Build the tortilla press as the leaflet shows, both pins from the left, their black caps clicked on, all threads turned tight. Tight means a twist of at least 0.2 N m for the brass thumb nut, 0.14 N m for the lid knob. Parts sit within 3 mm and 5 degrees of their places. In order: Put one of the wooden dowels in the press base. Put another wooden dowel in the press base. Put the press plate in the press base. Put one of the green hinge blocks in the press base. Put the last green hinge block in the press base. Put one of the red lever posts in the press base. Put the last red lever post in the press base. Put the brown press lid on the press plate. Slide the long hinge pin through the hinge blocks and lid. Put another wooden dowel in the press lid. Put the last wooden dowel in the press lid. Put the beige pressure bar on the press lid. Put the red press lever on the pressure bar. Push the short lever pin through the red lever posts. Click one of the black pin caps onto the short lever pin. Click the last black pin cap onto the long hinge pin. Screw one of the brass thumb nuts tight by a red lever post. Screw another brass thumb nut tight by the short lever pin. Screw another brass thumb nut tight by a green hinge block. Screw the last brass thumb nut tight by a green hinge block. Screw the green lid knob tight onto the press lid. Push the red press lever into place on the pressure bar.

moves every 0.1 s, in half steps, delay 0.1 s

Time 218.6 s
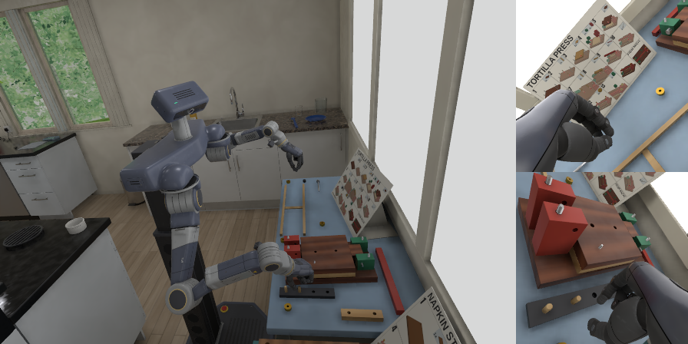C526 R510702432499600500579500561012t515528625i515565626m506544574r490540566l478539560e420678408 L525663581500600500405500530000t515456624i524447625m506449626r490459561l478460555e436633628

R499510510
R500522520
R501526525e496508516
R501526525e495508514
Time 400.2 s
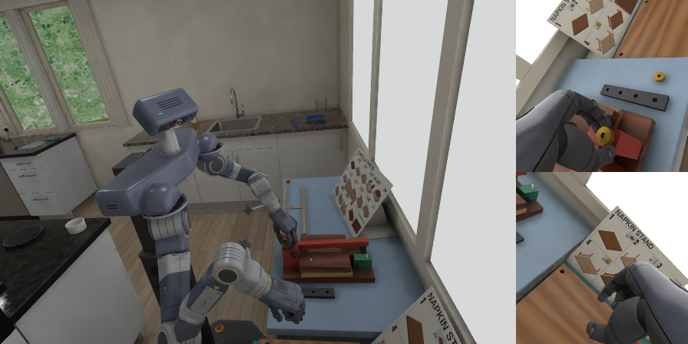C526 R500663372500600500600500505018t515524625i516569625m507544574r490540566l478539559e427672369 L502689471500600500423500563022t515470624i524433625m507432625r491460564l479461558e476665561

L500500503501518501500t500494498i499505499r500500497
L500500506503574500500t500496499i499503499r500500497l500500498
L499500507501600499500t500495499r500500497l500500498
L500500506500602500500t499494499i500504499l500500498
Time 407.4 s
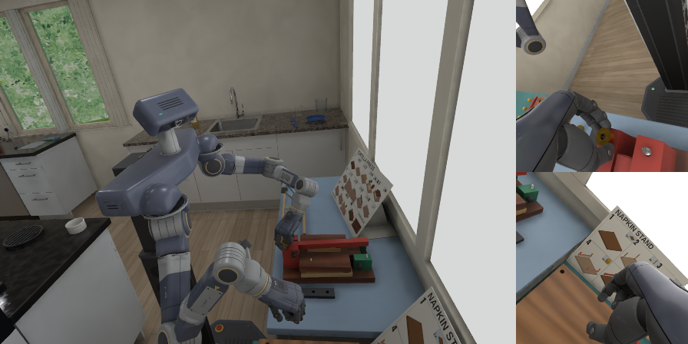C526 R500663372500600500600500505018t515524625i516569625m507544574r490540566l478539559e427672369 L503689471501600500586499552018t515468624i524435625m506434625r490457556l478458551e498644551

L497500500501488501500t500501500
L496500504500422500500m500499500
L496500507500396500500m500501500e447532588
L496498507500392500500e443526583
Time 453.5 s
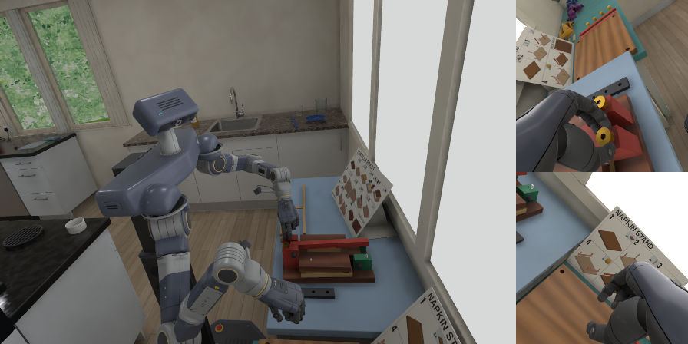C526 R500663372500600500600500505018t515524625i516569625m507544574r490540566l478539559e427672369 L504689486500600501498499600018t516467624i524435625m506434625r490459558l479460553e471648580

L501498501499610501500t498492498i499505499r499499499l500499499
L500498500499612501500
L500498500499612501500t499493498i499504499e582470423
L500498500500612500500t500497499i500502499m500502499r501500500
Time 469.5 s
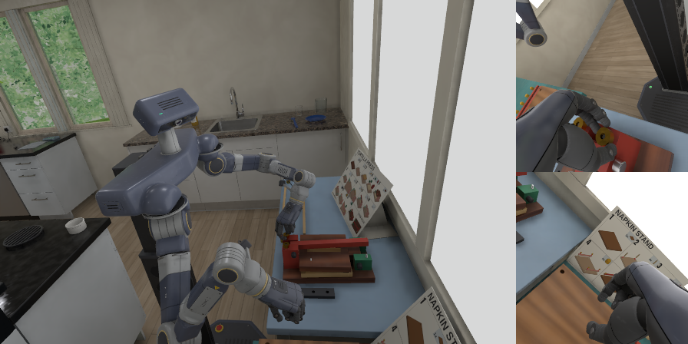C526 R500663373500600500600500505018t515524625i516569625m507544574r490540566l478539559e427672369 L504689486500600501565499576023t517469625i524431626m505432625r490461559l478460554e489644567

L497498500499390499500r500500501
L497500500500392500500
L496500502500394500500m501503499e431544517
L496500502500396500500
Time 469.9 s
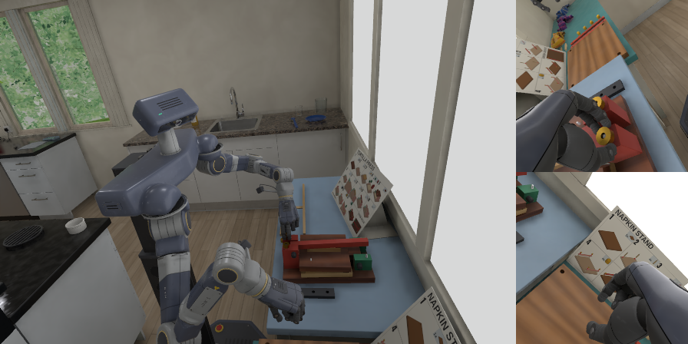C526 R500663372500600500600500505018t515524625i516569625m507544574r490540566l478539559e427672369 L504689486500600501489499599021t517469625i524433626m505433625r490461560l478460554e472648580

L499500501500398500500t498495500i500502500m501501500r500499506l501501506e464558480
L499500501501396499500m501501500
L499498501501400499500t498498500
L501496501500436497500t501497499i499505499m500503499l500499501
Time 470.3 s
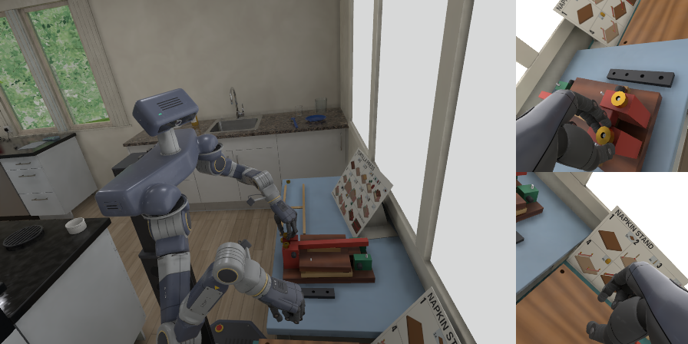C526 R500663372500600500600500505018t515524625i516569625m507544574r490540566l478539559e427672369 L503689486499600500423499564020t514468625i525433626m506433626r490460565l479461559e463662576

L501498501499484499500t503492497i499506498m499505498r500500498l500499498
L500500503501542501500t504489496i499506498r500500497l501500497
L497502503503586500500t504490497i499504499m500502499l501500497
L497500503500602500500r500500497l501500497
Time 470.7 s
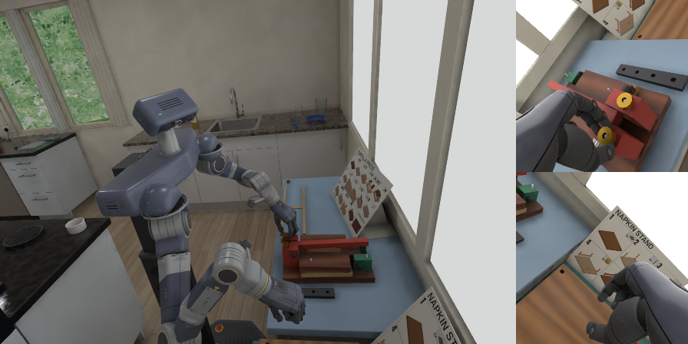C526 R500663372500600500600500505018t515524625i516569625m507544574r490540566l478539559e427672369 L504689486500600501433499574018t517467624i524433626m506436624r490460563l479461557e463660577

L499500501499602501500t500491497i499507498m500502499r500500497
L499498501499600501500t498491497i499510497l500500498
L497498500499602501500t496492497r500500497l500500498
L496498499499606501500i498511497m501501500l500500498
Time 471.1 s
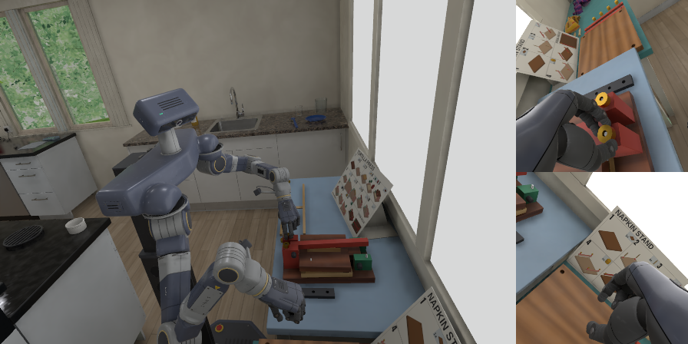C526 R500663372500600500600500505018t515524625i516569625m507544574r490540566l478539559e427672369 L505689487500600501491499600016t521465624i524432626m505437624r490460561l479461555e469650581

L493498499499610501500t492492497r500499497l500499498
L493498502500612500500t496492498l500499498
L496498502500614500500e584470426
L493500502501616501500t498496499i500505499m501501500
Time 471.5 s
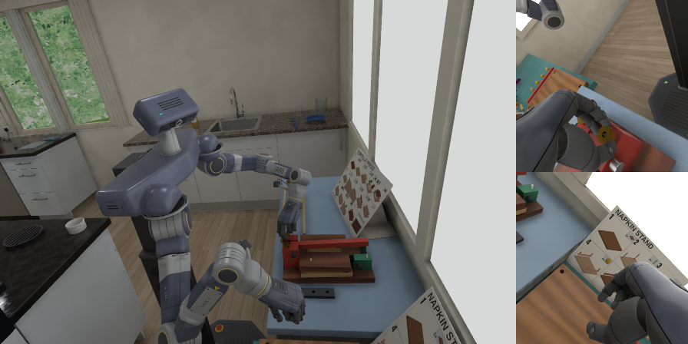C526 R500663372500600500600500505018t515524625i516569625m507544574r490540566l478539559e427672369 L505689486500600500574500567017t519467624i523434625m505435625r491459557l479460552e489644567

L497500500500614500500t499499499i500499500m500501499r500501501l500501501e573464412
L500500500500588500500t499501499i500496500m500500499
L501500499500542500500i500495501
Li500499501
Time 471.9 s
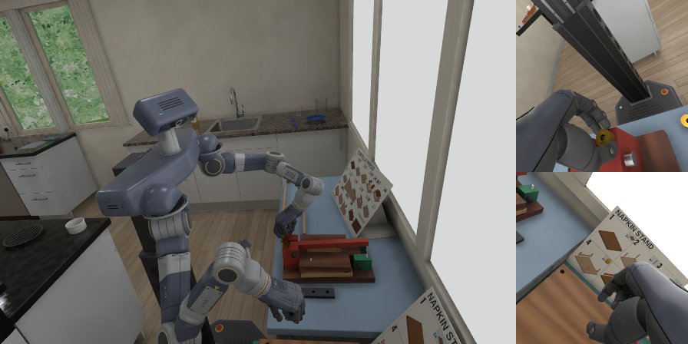C526 R500663372500600500600500505018t515524625i516569625m507544574r490540566l478539559e427672369 L505689486500600500599501514020t520468624i523433625m506434625r491460558l478460553e498639554

Li500501500
Lt499499500
Lt499499500
L497498500500494500500t499499500
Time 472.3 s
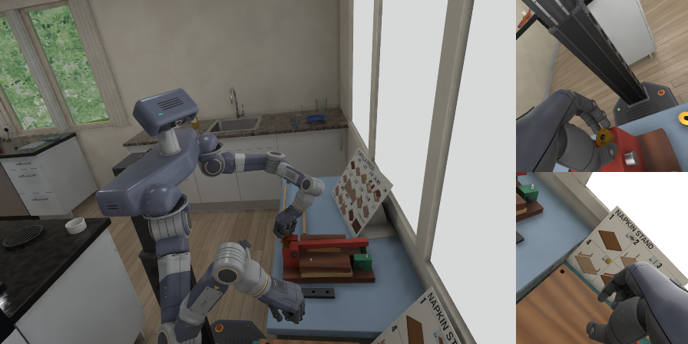C526 R500663372500600500600500505018t515524625i516569625m507544574r490540566l478539559e427672369 L505689486500600500599500513020t519469623i523433625m506434624r491460558l478461553e499639553

L497498500501454499500t499499500
L496500502501412499500e452524568
L496500504500392500500
L496498504499388499500e423530581
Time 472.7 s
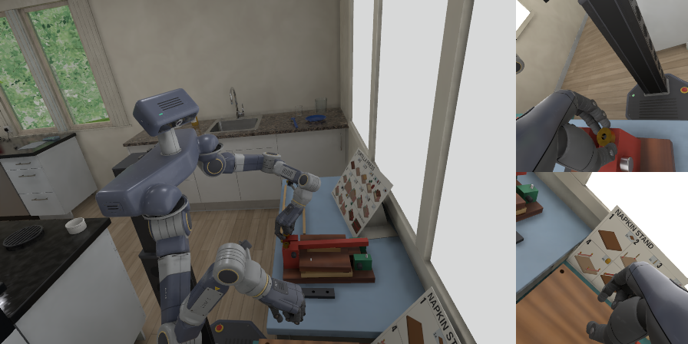C526 R500663372500600500600500505018t515524625i516569625m507544574r490540566l478539559e427672369 L505689486500600501578499562021t517469624i523433625m506434624r491460558l478461553e490643565

L496498504499388499500t500497500
L496500502500390500500e418524563
L497500500500392500500t501499500m500501500
L496500502500394500500m500502500e427538527
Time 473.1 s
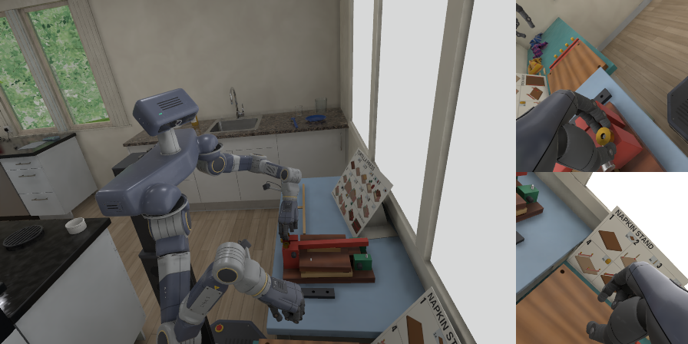C526 R500663372500600500600500505018t515524625i516569625m507544574r490540566l478539559e427672369 L504689486500600501507499600021t517468624i523432625m506433624r491460558l478461553e473648579

L496500502499396501500e436554506
L497498500500398500500t498500500i500501500m501499500r500500504l500500504
L497498500501396499500t497500500i500505500m501499500r499500508l500500507
L500498500500394497500i500501500m500502500
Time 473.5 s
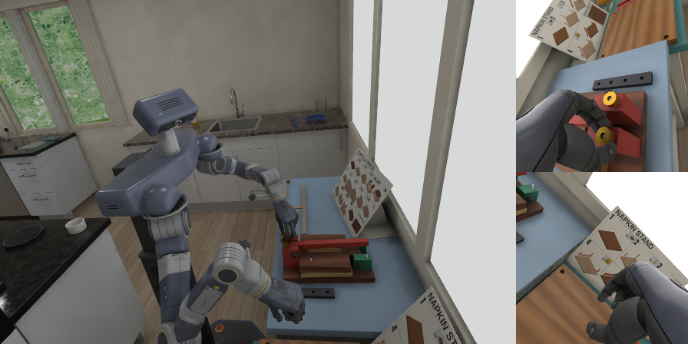C526 R500663372500600500600500505018t515524625i516569625m507544574r490540566l478539559e427672369 L503689486499600501443499582021t517468624i524432625m506432625r491460561l478461555e464657579

L501498501499420499500t500495498i499503499m500504499r500499502l501500502
L503498503499462499500t501490497i499504498m500506498r500500497l501500497
L500500503501520499500t501490497r500500497l501500497
L500500503503574500500t501493499i500501500m500502500r500500497
